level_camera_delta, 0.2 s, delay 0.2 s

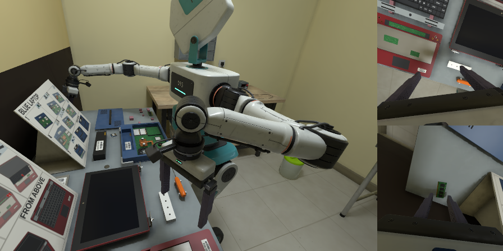R -698 470 992, -26 95 -20, 62 0 -79, 46. L 17 395 325, 0 100 0, -73 0 68, 128. Base. Camera 512, 4 45 89, 100 -9 0

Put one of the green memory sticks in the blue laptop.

R500524498500500500500 L500500500 B500500500
